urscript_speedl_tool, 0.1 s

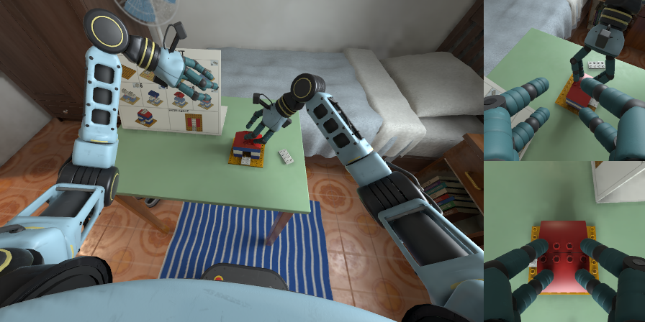R 36 437 427, -59 81 9, 14 -1 99, 32, tips 19 -24 131, 19 24 131, -19 19 130, -19 -20 130. L -93 276 446, 72 64 26, 35 0 -94, 31, tips 19 24 131, 19 -23 131, -19 -24 131, -19 24 131. Base. Camera 1261, 0 81 58, 100 0 0

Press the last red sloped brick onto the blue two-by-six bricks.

speedl(in_tool([0.032, 0.008, -0.039, 0.00, 0.00, 0.00]), a=5) # right
rq_move(181) # right
set_thumb([0.000, 0.000, 0.000]) # right
set_index([0.000, 0.000, 0.000]) # right
set_middle([0.000, 0.016, -0.003]) # right
set_ring([0.000, -0.015, -0.002]) # right
speedl(in_tool([-0.004, -0.007, 0.001, 0.00, 0.00, 0.00]), a=5) # left
rq_move(183) # left
set_thumb([0.000, 0.000, 0.000]) # left
set_index([0.000, 0.000, 0.000]) # left
set_middle([0.000, 0.000, 0.000]) # left
set_ring([0.000, 0.000, 0.000]) # left
set_base([0.001, 0.000, 0.01])
